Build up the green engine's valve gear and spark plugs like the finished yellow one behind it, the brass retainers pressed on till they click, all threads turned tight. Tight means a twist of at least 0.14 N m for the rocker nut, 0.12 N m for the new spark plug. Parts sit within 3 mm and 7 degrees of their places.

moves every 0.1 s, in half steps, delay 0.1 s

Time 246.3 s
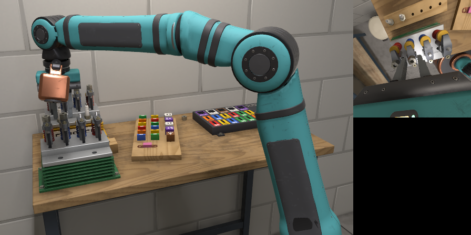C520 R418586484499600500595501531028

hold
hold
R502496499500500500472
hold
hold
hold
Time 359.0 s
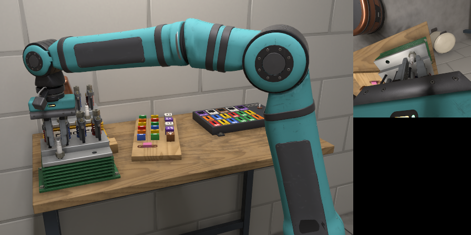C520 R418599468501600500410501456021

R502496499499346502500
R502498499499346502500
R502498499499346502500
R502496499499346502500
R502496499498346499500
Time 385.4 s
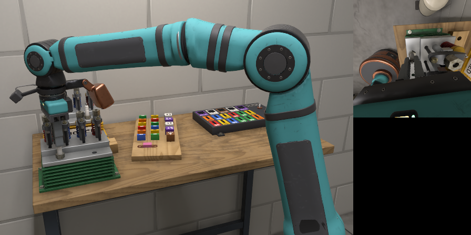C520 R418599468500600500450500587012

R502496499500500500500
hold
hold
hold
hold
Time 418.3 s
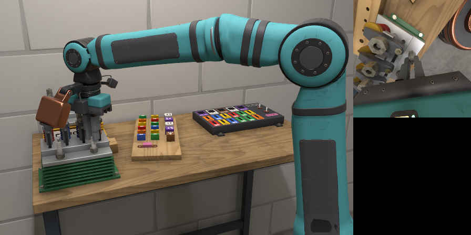C520 R439599476500600500586500449012

R504496499501654498500
R504496499501654498500
R504496499501654498500
R504496499501654498500
R504496499501630498500
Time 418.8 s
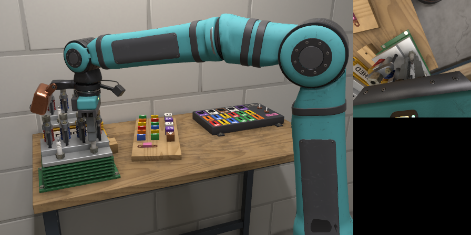C520 R439599476500600499500499400012

R504496499501600498500
R505496497501572498500
R505496497501558498500
R505496497501552498500
R505496497501552498500
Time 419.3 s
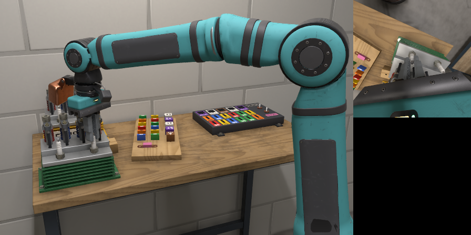C520 R439599476500600499442499419012

R505496497501572498500
R505496497500602500500
R505496497500630500500
R503496497501646498500
R503496497501652498500
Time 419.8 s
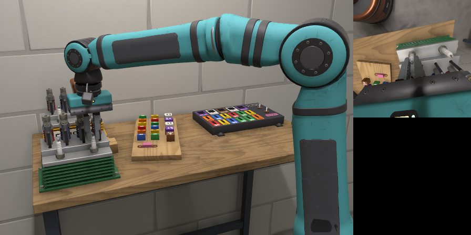C520 R440599476499600500405499467012

R503496497501652498500
R503496497501654498500
R502496499501654498500
R502496499500654500500
R502496499500654500500
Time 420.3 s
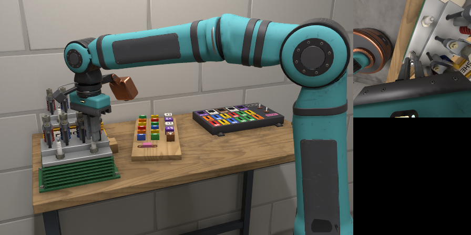C520 R440599476500600501431499572012

R502496499498632499500
R502496499498602499500
R502496499498574499500
R502496499500560500500
R502496499500554500500
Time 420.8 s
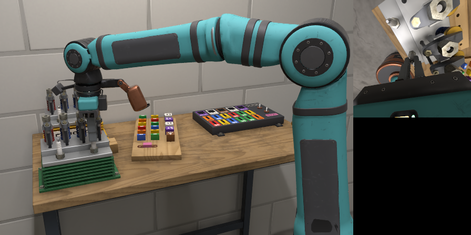C520 R440599476500600500490500599012

R502496499500552500500
R502496499500540500500
R502496499500526500510
R502496499500512500509
hold
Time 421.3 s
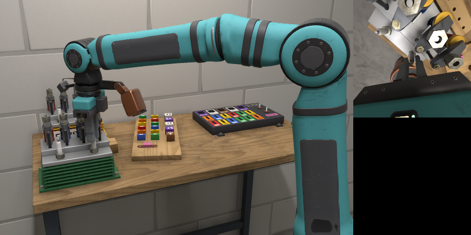C520 R440599476500600501518499598022

R502496499500472500500
R502496499500426500500
R502496499500384500500
R502498499500360500500
R502498499500350500500
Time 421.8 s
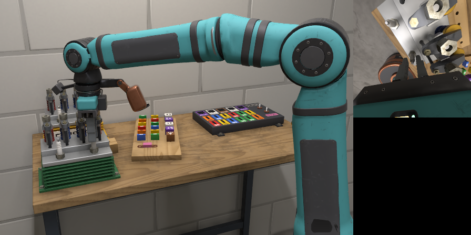C520 R440599476500600500480500598021

R502498499500348500500
R502496499500346500500
R502496501499346502500
R502496501499346502500
R504498499499346502500
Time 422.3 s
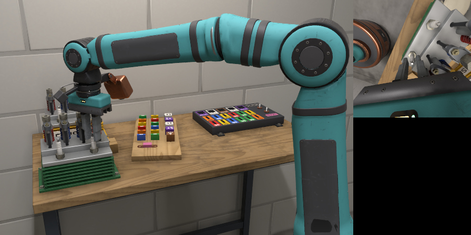C520 R439599476500600500406500534021

R504498499500346500500
R504498499500346500500
R502496499499346502500
R502496499499346502500
R502496499499346502500
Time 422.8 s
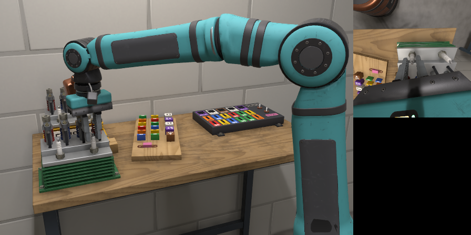C520 R440599476500600500423500436021

R502498499499346502500
R502498501499346502500
R502498501498346499500
R502496501498346499500
R502496499498344499500
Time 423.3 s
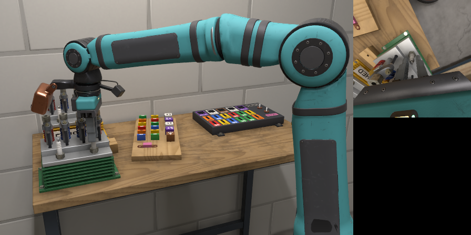C520 R440599476500600500516500401021

R504498499499344502500
R504498499499346502500
R504498499499346502500
R502496501498346499500
R502496501498346499500
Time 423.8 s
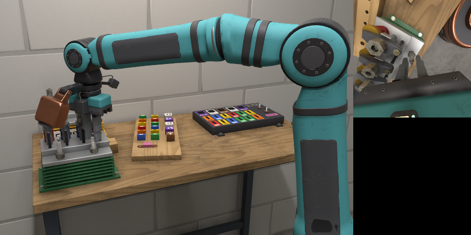C520 R440599476500600500593500464021

R502496501500346500500
R502498499500346500500
R502498499500346500500
R502498499500374500500
R502498499500418500500
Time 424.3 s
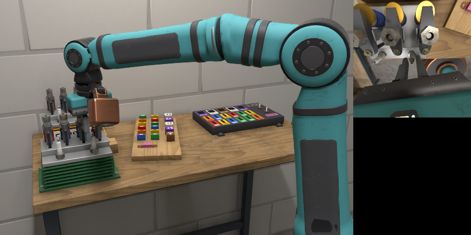C520 R440599476500600500578500562021

hold
R502496499
hold
hold
R502498501500500500480
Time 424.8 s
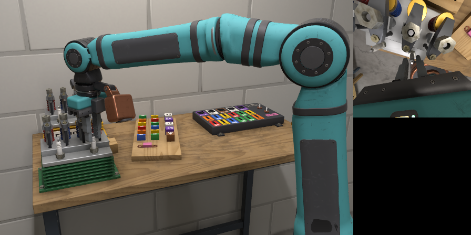C520 R440599476500600500560500580021

hold
hold
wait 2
R502498499500530500500
R502498499500574500500
R502498499500616500500
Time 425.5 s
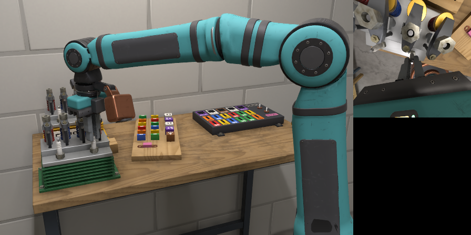C520 R440599476500600500562500579012

R502498499500640500500
R502498499501648498500
R502498499501652498500
R502498499500654500500
R504498499502654501500
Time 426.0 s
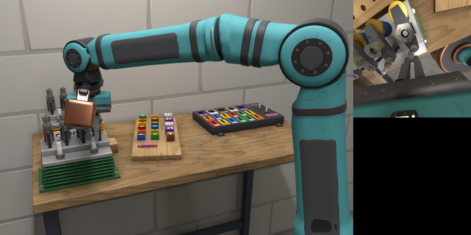C520 R440599476500600500600500503012

R504496499502654501500
R504496499500654500500
R504496499500654500500
R504496499501654498500
R504496499501654498500
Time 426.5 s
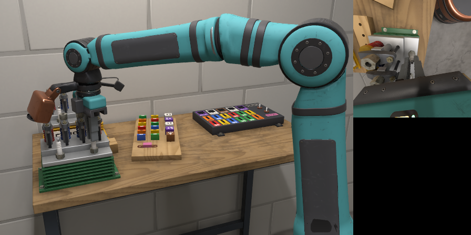C520 R439599476500600499553500415012

R504496499501656498500
R504496499501656498500
R504496499501654498500
R505496497501654498500
R505496497501654498500
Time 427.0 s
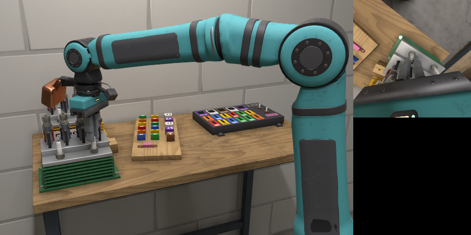C520 R439599476500600499454499411012

R505496497501654498500
R505496497501654498500
R503496497501654498500
R503496497501654498500
R503496497501654498500
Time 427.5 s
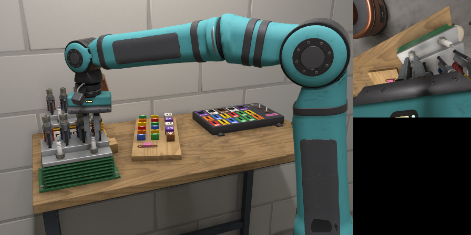C520 R440599476499600500400499505012

R503496497499654498500
R503496497499654498500
R502496499498656499500
R502496499498656499500
R502496499498654499500
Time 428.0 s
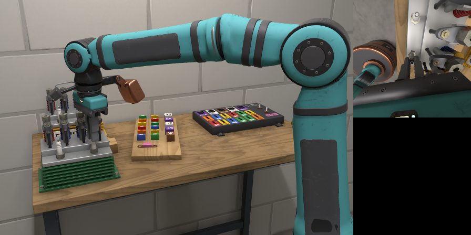C520 R440599476500600501445499584012

R502496499498626499500
R502496499500580500500
hold
hold
hold
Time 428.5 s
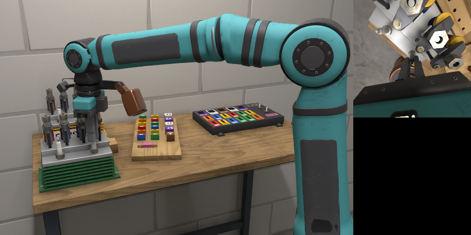C520 R440599476500600501517499599012

R502496499500502500510
R502496499500502500509
hold
hold
hold
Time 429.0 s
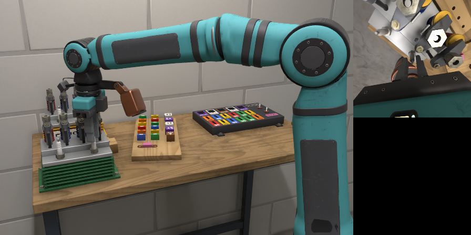C520 R440599476500600501519499598021

R502496499500470500500
R502496499500426500500
R502496499498384499500
R502498499498362499500
R502498501500352500500
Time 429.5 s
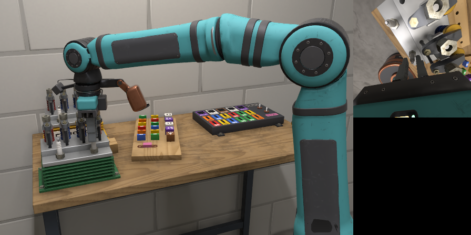C520 R440599476500600500471500596021

R502498499499348502500
R502496499499346502500
R502496499499346502500
R502496499499346502500
R502498499499346502500
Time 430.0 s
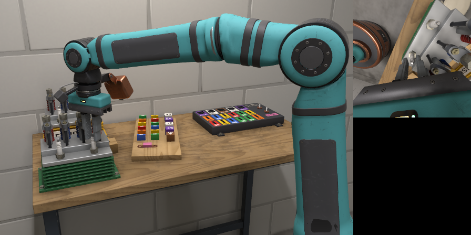C520 R440599476500600500406500535021

R504498499499346502500
R504498499499346502500
R504496499499354502500
R502496499501394502500
R502496501501438502500
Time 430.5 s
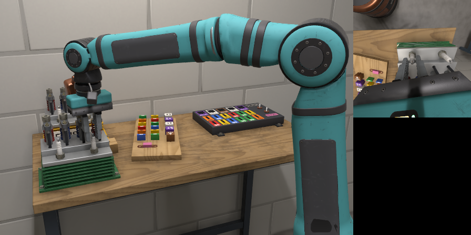C520 R440599476500600499421500438021

hold
hold
R502498499500498500500
hold
R502498499500500500479
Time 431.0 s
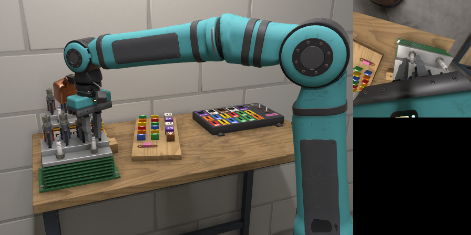C520 R440599476500600500434500425021

hold
hold
hold
R502496499500506500500
R502496499500538500500
R502496499500576500500
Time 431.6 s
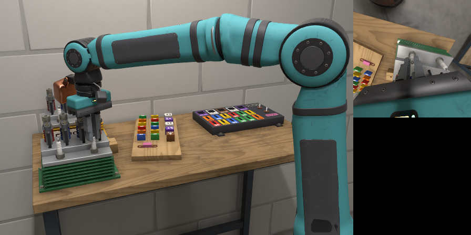C520 R440599476500600500430500428012

R502496499500606500500
R502496499500620500500
R502496499500626500500
R502496499500622500500
R502496501500594500500
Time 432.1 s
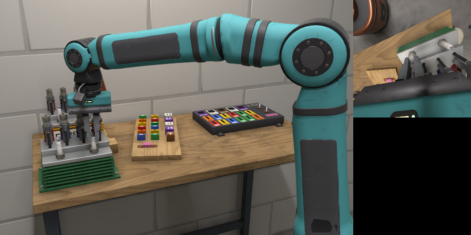C520 R440599476499600500401499488012

R502496499500562500500
R502496499500536500500
R502496499500522500500
R504496499500518500500
R504496499500518500500
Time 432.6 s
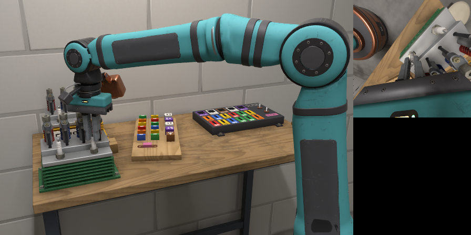C520 R440599476499600500403499526012

R504496499500526500500
R504496499500536500500
R504496499501542498500
R504496499501546498500
R504496499501548498500
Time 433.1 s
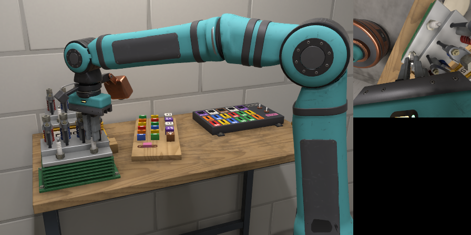C520 R439599476499600500411499545012

R504496499500548500500
R504496499500548500500
R504496499500548500500
R504496499500548500500
R504496499500548500500
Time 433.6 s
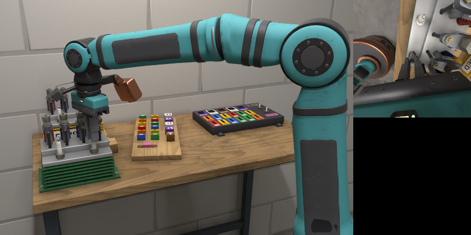C520 R439599476499600500432499573012

R504496499500540500500
R504496499499530498500
R502496499499522498500
R502496499498518499500
R502496499500518500500
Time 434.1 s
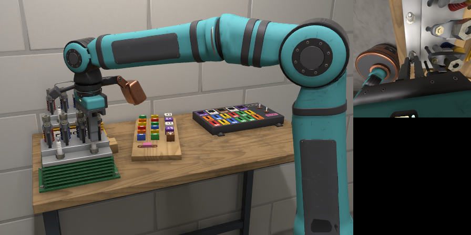C520 R440599476500600500448500585011

R502496499500516500500
R502496499500516500500
R504496499500516500500
R504496499500518500500
R504496499500518500500
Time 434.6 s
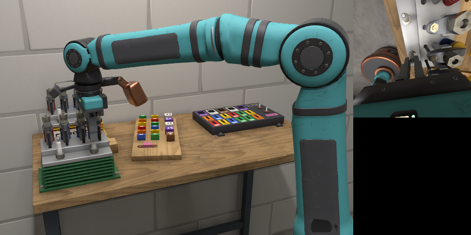C520 R440599476500600500457500590012

R502496499500518500500
R502496499500516500500
R502496499500496500500
hold
hold
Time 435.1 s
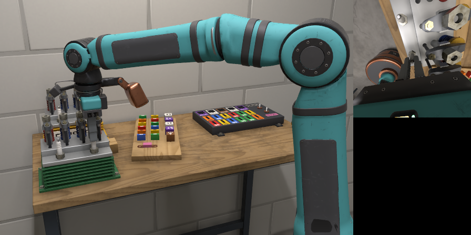C520 R440599476500600500464500593012

hold
hold
R502496499500498500510
R502498499500498500509
hold
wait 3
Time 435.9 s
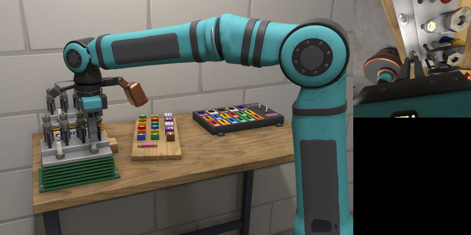C520 R440599476500600500461500592015

hold
hold
R504476501
R502454501
R502420499
R505398497500500500540
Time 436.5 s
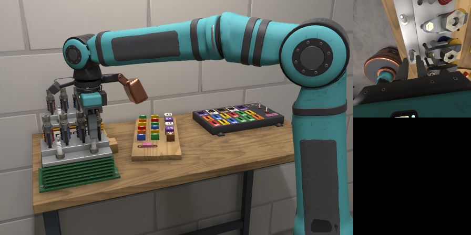C520 R439594476500600500461500592020

R510396495
R518410489
R532444476
R543474467499500502460
R543496467
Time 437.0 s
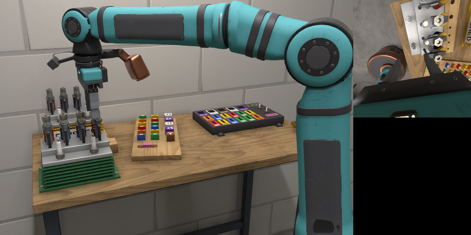C520 R442580474500600500461500592059

R537502474499500502512
R524488484500500500500
R513464491
R507434496
R502416499
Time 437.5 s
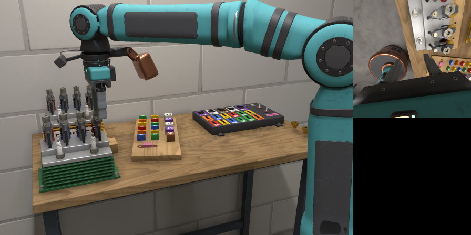C520 R447577470500600500461500592060

R502416499
R502430499
R502454499
hold
hold
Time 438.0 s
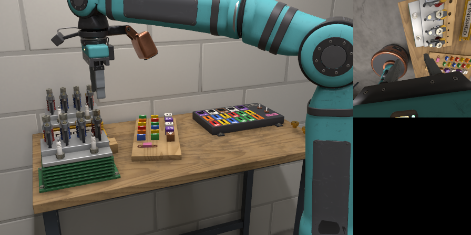C520 R447564470500600500461500592060

hold
hold
hold
hold
hold
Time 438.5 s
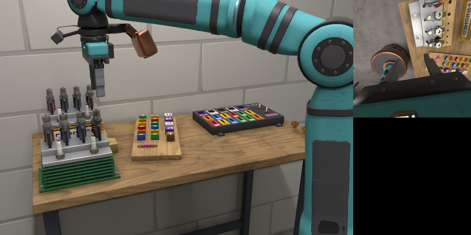C520 R447563470500600500461500592060

hold
hold
hold
hold
hold
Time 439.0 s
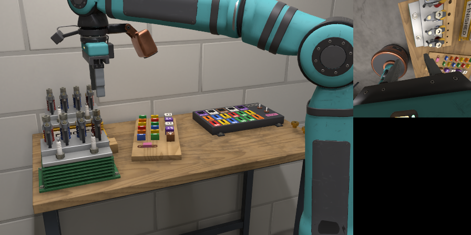C520 R447564470500600500461500592060

done
